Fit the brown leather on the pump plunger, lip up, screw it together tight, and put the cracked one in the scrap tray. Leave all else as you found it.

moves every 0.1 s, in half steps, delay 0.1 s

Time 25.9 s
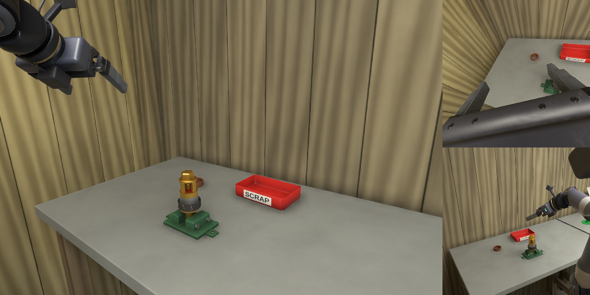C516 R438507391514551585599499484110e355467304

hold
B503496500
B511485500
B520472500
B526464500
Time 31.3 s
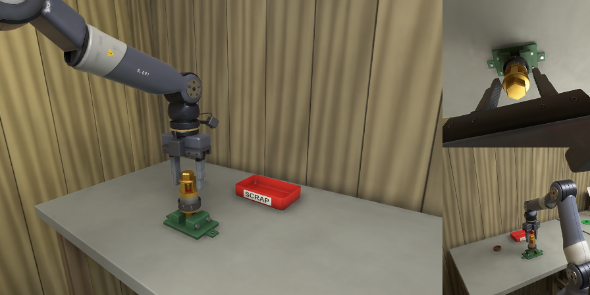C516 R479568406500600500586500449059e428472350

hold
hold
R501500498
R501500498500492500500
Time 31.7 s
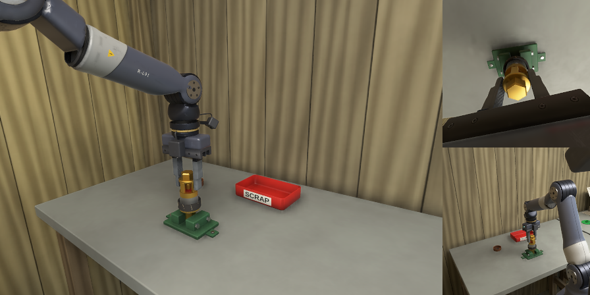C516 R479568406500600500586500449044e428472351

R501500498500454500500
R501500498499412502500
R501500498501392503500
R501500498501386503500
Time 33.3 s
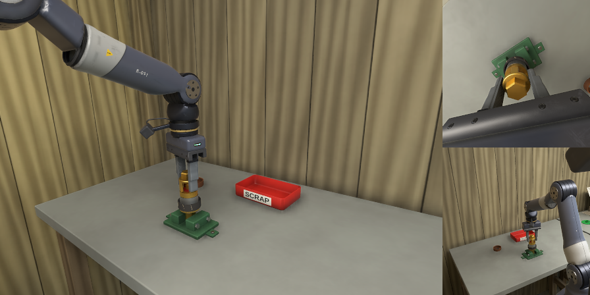C516 R478568406500600500433500574044e428472350

R505500503502386501500
R505500504501386503500
R503500504501388503500
R503500504501386503500
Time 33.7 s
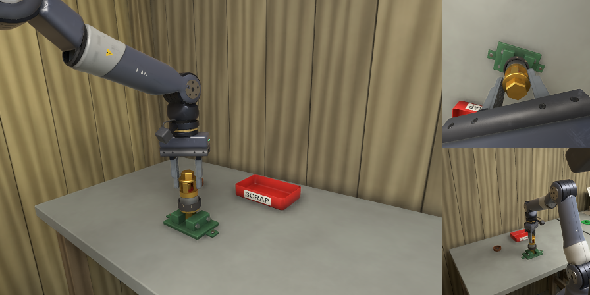C516 R479568406501600500400501499044e428472350

R503500504501388503500
R503500504501388503500
R501500503500386504500
R501500503500386504500
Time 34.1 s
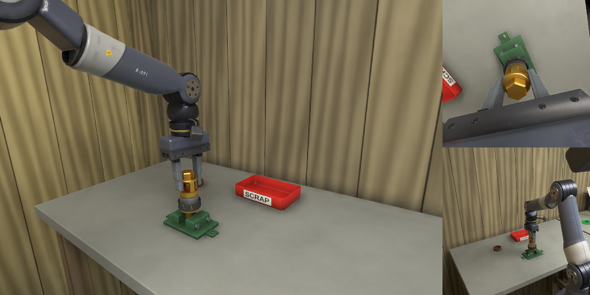C516 R479568406501600500433501426044e427472350

R501500503498386504500
R499500502499386502500
R500500500499386502500
R500500500499394502500
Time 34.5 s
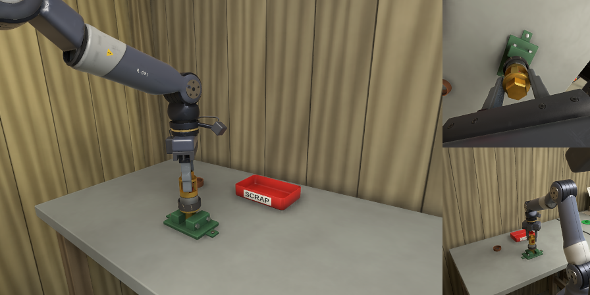C516 R479568406501600501511500401044e428472350

R500500500499434502500
R500500500499476502500
hold
hold
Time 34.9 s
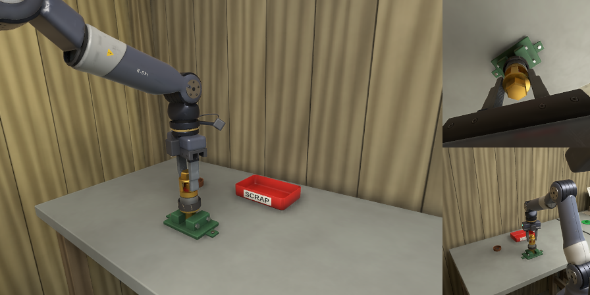C516 R479568406500600500558500418044e428472350

R500500500500544500510
R500500500500586500507
R501500498498602499500
R501500498498606499500
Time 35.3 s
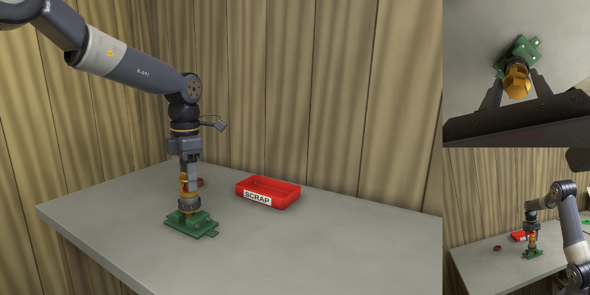C516 R479568406500600500530500405054e428472350

R498500499500606500500
R498498499500604500500
R501498498498604499500
R501498498499604497500
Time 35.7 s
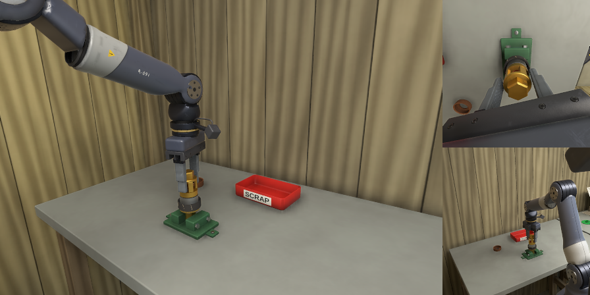C516 R479568406500600500454500411051e428472350

R498500499501606498500
R498498499500604500500
R501500498500604500500
R501500498498604499500
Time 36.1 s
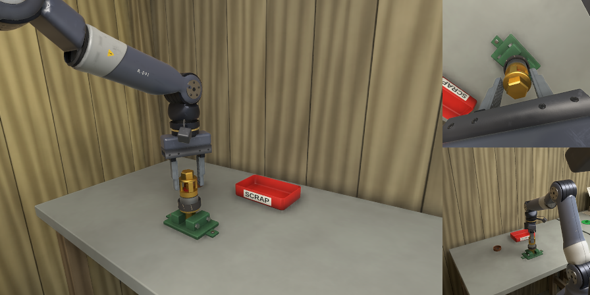C516 R479568406500600500405500469051e428472350

R498498499498604499500
R498498499501606498500
R501500498501606498500
R501500498500604500500
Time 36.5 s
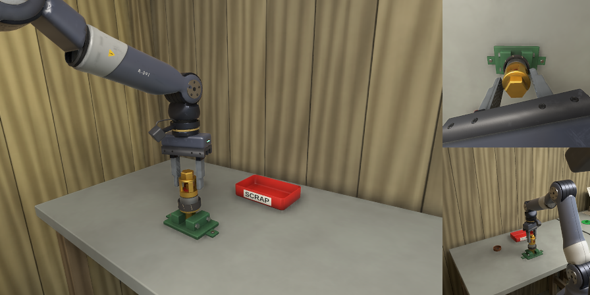C516 R479568406500600500411500545051e428472350

R500500500498604499500
R498498499498606499500
R498498499501604498500
R501498498501604498500
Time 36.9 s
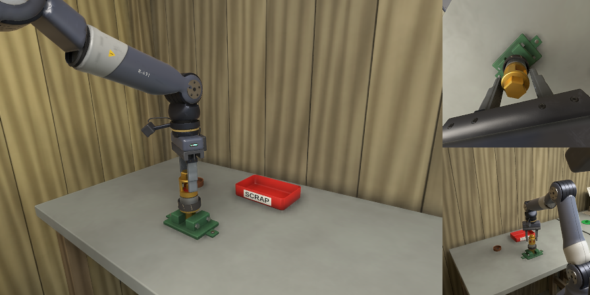C516 R479568406500600500469500595051e428472351

R501500498500604500500
R500500500500604500500
R498498499498606499500
R498498499499606497500
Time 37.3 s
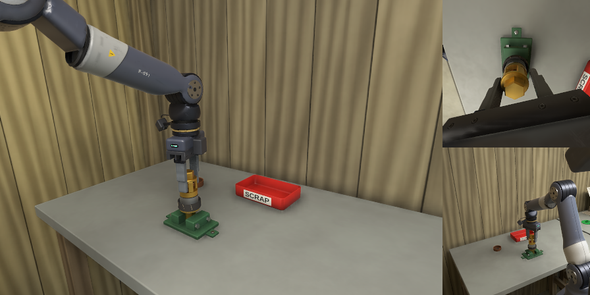C516 R479568406500600500544500590051e428472351

R501500498501604498500
R501500498501604498500
R499498497500604500500
R498498499498604499500
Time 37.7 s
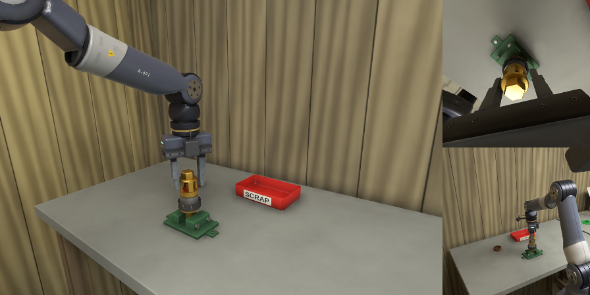C516 R479568406500600500595500532051e428472350

R500500500498604499500
R500500500501596498500
R501498498501562498500
R499498497
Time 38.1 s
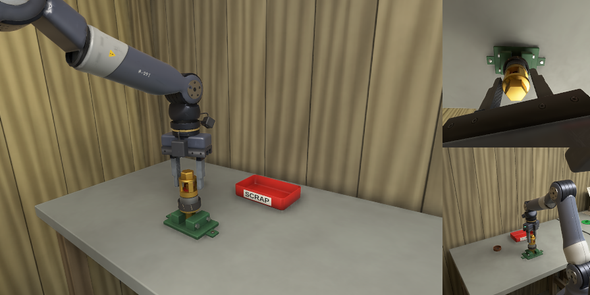C516 R479568406500600500591500458051e428472351

hold
hold
R500500500500500500488
hold
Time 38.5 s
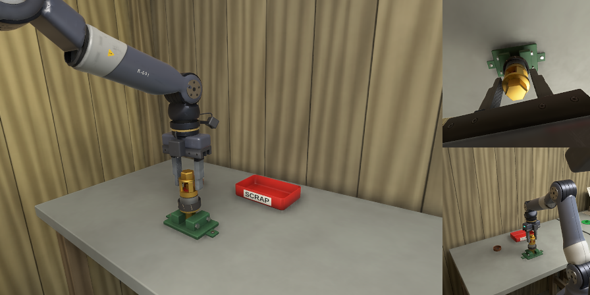C516 R479568406500600500586500449050e428472350

hold
hold
R501498498500492500500
R501498498500454500500
R501498498500412500500
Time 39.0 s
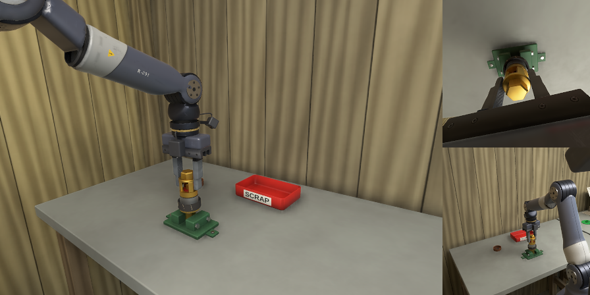C516 R479568406500600500587500451044e428472351

R501498498501392503500
R502498496501386503500
R504498497501388503500
R504498497501386503500
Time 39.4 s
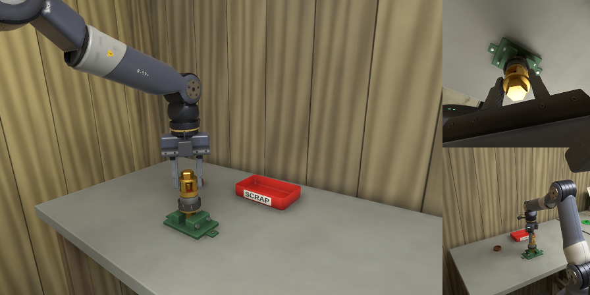C516 R478568406500600500598500521044e428472350

R504498497501386503500
R505498498500386500500
R505498498500388500500
R507498499500388500500
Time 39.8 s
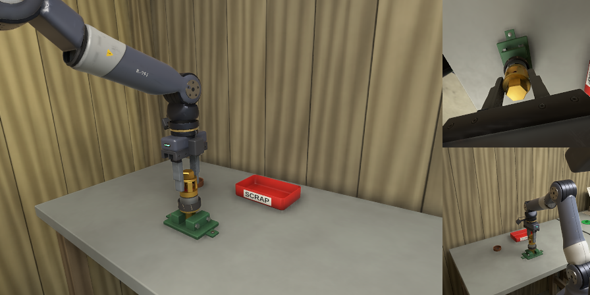C516 R478568406500600500549500587044e428472350

R507498499500386500500
R506498501500388500500
R506498501502386501500
R505498503502386501500
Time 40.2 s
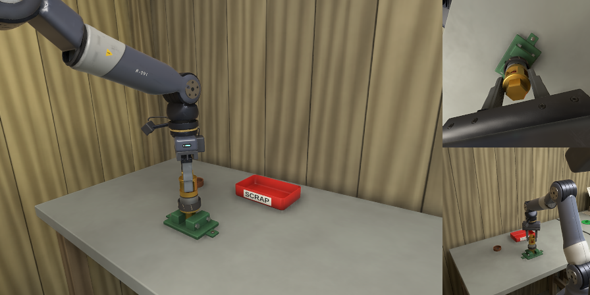C516 R478568406500600500469500595044e428472350

R505498503502386501500
R505498503502386501500
R505498504502386501500
R505498504502386501500
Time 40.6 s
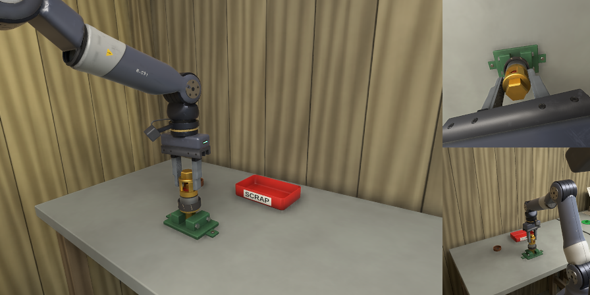C516 R478568406500600499409500540044e428472350

R505498504501388503500
R503498504501386503500
R503498504501386503500
R503498504501386503500
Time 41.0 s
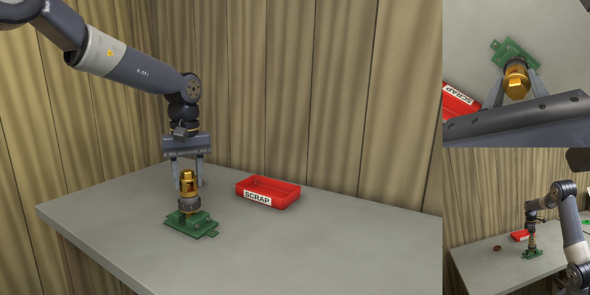C516 R479568406500600499409500459044e428472350

R501498503501388503500
R501498503501388503500
R501498503501386503500
R501498503502386501500
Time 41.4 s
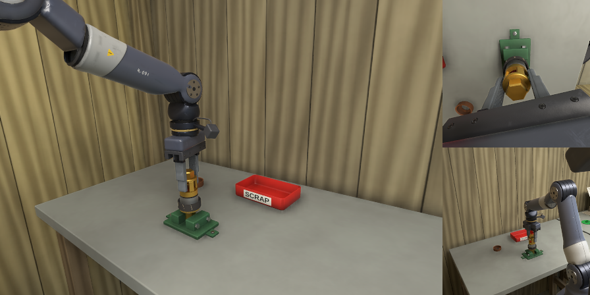C516 R479568406500600500469500405044e428472350

R501498503502386501500
R500498500502394501500
R500498500502434501500
R500498500502474501500
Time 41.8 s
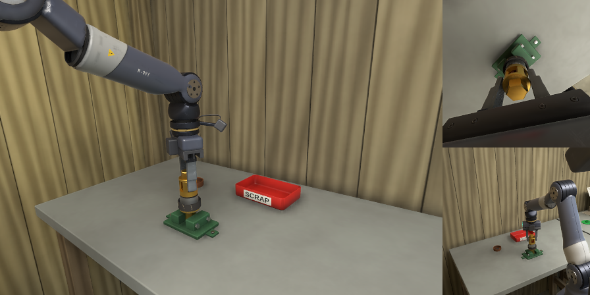C516 R479568406500600500548500412044e428472350

hold
hold
R500498500500546500510
R500498500500592500507
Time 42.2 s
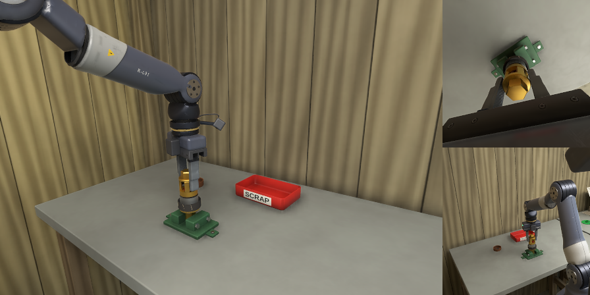C516 R479568406500600500558500418044e428472350

R500500500501610498500
R501500498501612498500
R499498497500612500500
R499498497500612500500
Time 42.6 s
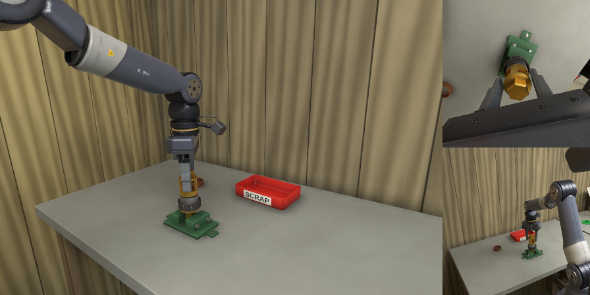C516 R479568406500600500486500401051e428472350

R500500500499612497500
R500500500498612499500
R498500499500610500500
R499498497501612498500
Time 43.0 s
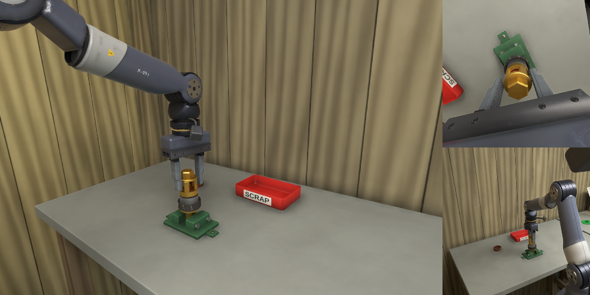C516 R479568406500600500417500444051e428472351

R499498497499612497500
R500498500498612499500
R500500500500610500500
R501500498501612498500
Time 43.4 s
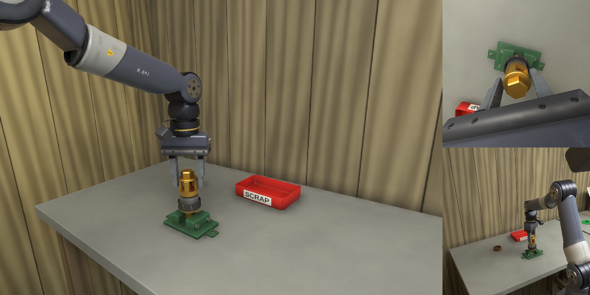C516 R479568406500600500403500523051e428472350

R499498497501614498500
R498498499500612500500
R500500500500610500500
R501500498498612499500
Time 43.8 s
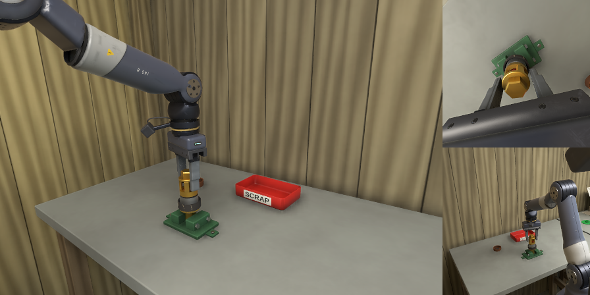C516 R479568406500600500452500588051e428472350

R499498497498612499500
R498498499501612498500
R500500500501612498500
R500500500500614500500
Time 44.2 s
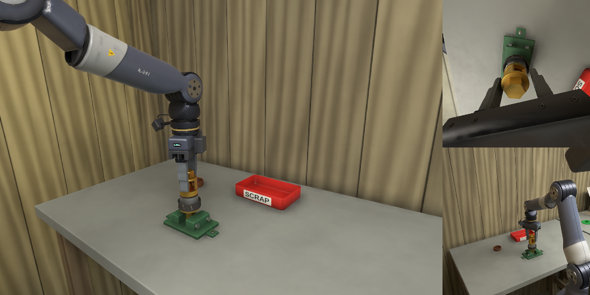C516 R479568406500600500533500594051e428472350

R501500498498612499500
R499498497499612497500
R498498499499612497500
R500498500501612498500
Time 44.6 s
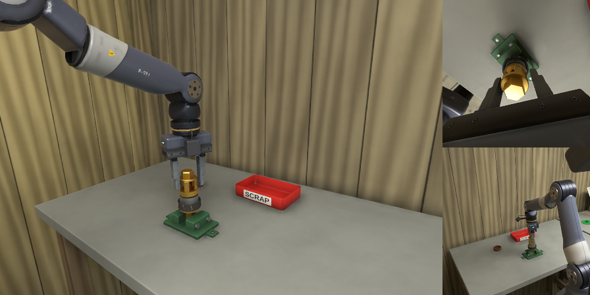C516 R479568406500600500592500538051e428472350

R500500500500610500500
R499500497500604500500
R499500497500566500500
R501498498500524500500
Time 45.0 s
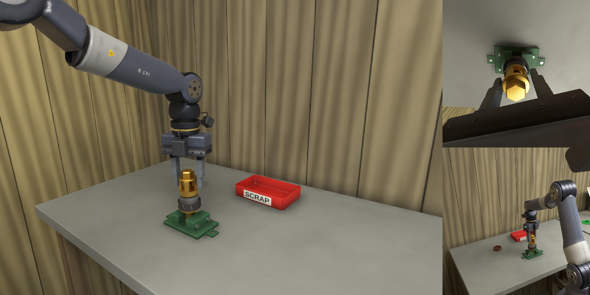C516 R479568406500600500591500460051e428472350

R500498500
hold
hold
hold
R501500498500500500487
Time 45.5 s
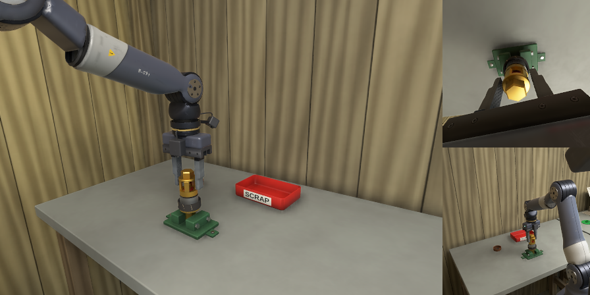C516 R479568406499600500587500450051e428472350

hold
hold
R501498498
hold
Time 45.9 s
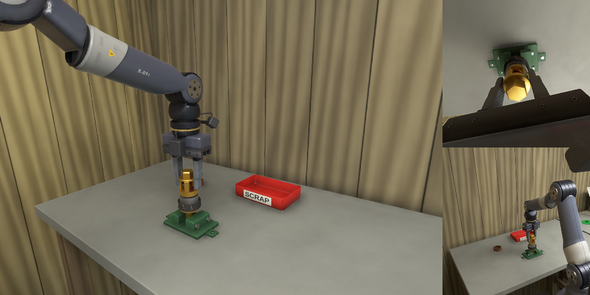C516 R479568406499600500587501450044e428472351

hold
R501498498501476498500
R501498498500432500500
R501498498500400500500
R502498496502388501500
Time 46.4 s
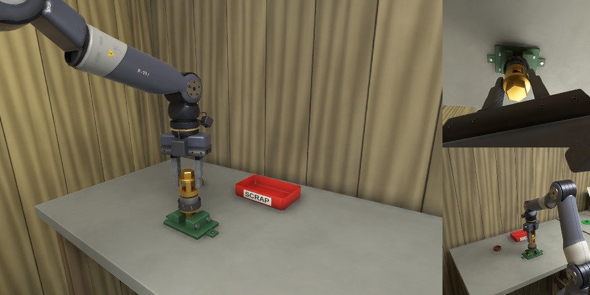C516 R479568406500600500598500480044e428472351

R502498496502386501500
R504498497501386503500
R504498497499386502500
R505498498499386502500
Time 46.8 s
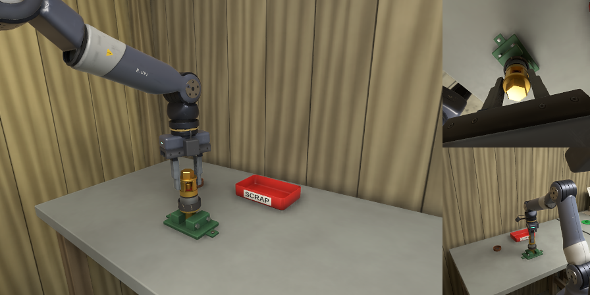C516 R478568406500600500580500559044e428472350

R505498498499388502500
R505498498499388502500
R507498499500388500500
R506498501500386500500
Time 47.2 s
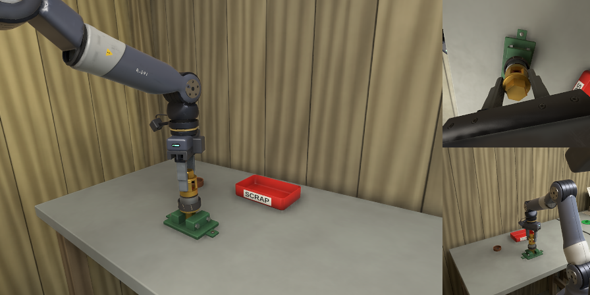C516 R478568406500600500510500599044e427472350

R506498501500386500500
R506498501500386500500
R505498503502386501500
R505498503502386501500
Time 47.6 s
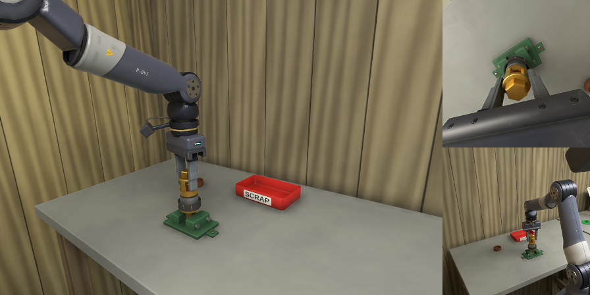C516 R478568406500600500433500575044e428472350

R505498503502386501500
R505498504502386501500
R505498504502386501500
R505498504502386501500
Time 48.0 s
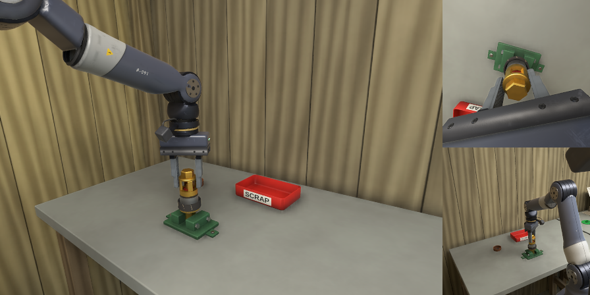C516 R479568406500600499400500500044e428472350

R503498504501386503500
R503498504501386503500
R501498503501388503500
R501498503501386503500
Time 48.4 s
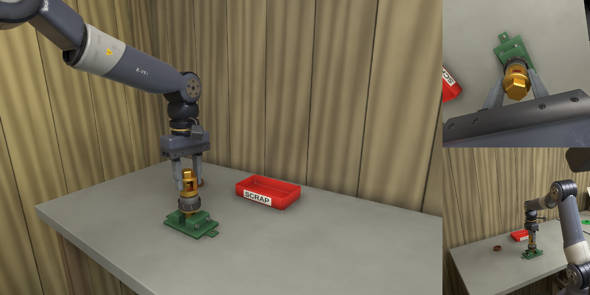C516 R479568406501600500433500426044e427472350

R501498503501386503500
R501498503501386503500
R499498502499388502500
R500498500499386502500
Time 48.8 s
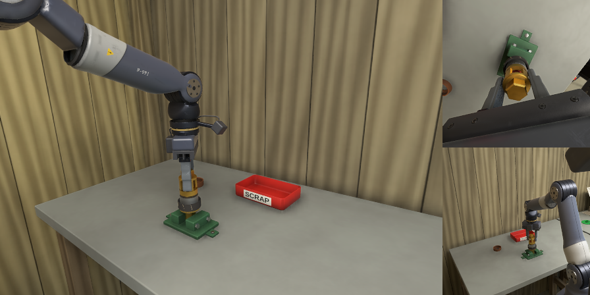C516 R479568406500600500510500400044e428472350

R500498500499410502500
R500498500500458500500
hold
hold
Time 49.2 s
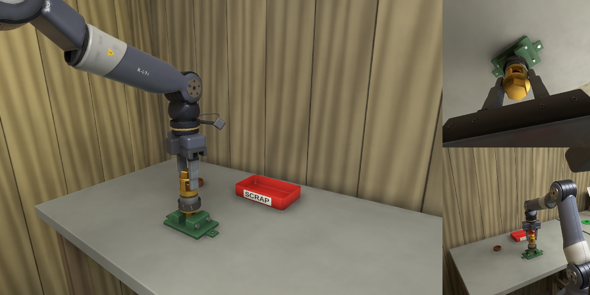C516 R479568406500600500557500418044e428472350

R500498500500546500510
R500498500500592500507
R501500498499610497500
R499500497499612497500
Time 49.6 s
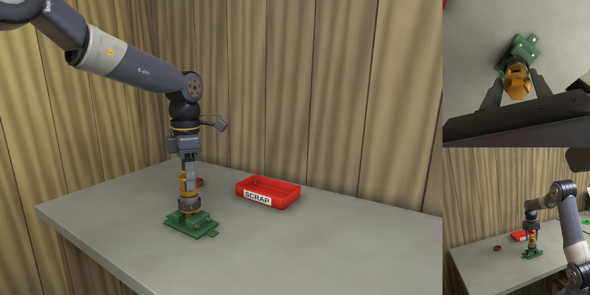C516 R479567406500600500517500402051e428472350

R498500499500614500500
R500498500500612500500
R501500498498612499500
R499500497498612499500
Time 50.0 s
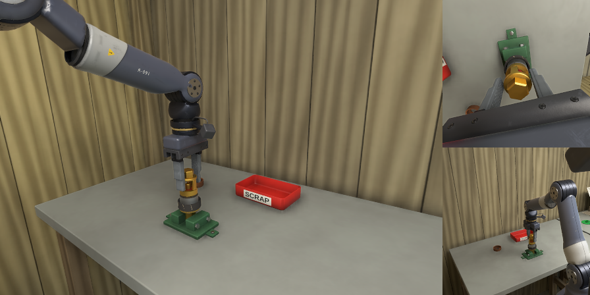C516 R479567406500600500438500421051e428472350

R498500499499612497500
R500498500499612497500
R500498500500612500500
R501498498500612500500
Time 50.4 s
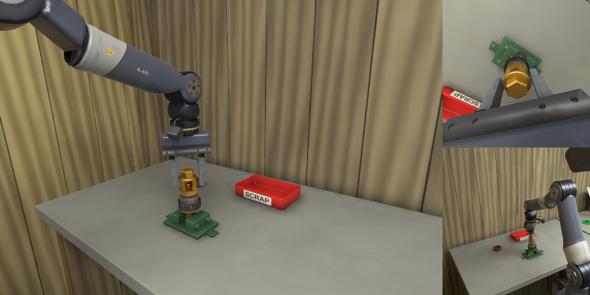C516 R479567406500600500400500493051e428472350

R499498497501612498500
R499500497499614497500
R498500499498612499500
R500500500500612500500
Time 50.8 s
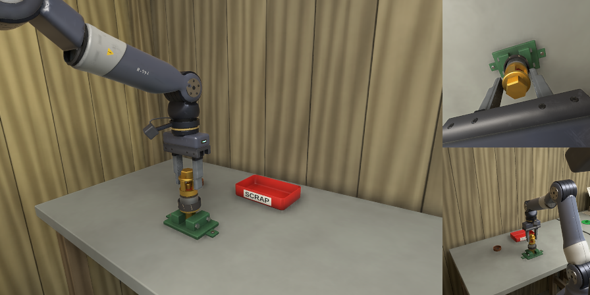C516 R479568406500600500428500570051e428472350

R500498500501612498500
R501498498501612498500
R499498497500612500500
R499500497500612500500
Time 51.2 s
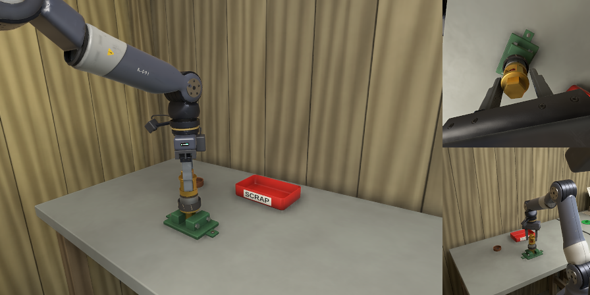C516 R479567406500600500504500600051e428472350

R500500500498612499500
R500500500498612499500
R500498500499610497500
R499498497501612498500
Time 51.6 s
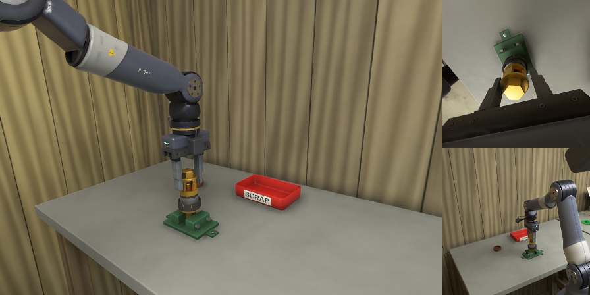C516 R479568406500600500576501564051e428472351

R499498497501612498500
R501500498498612499500
R500500500498612499500
R500500500501606498500
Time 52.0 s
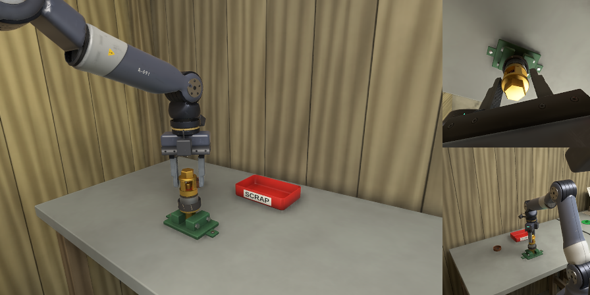C516 R479568406500600500599500487051e428472350

R498498499501566498500
R499498497500522500500
R500498500500504500500
hold
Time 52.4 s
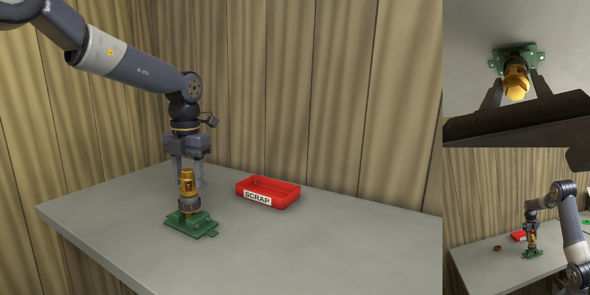C516 R479567406500600500586500449051e428472350

R498500499
R499500497500498500488
hold
R501498498500500500500
